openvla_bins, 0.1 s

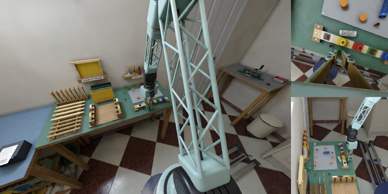R 31 96 926, 1 75 66, 85 -35 39, 17. Camera 710, 0 -75 -66

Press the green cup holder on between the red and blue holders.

135 115 121 128 133 133 12
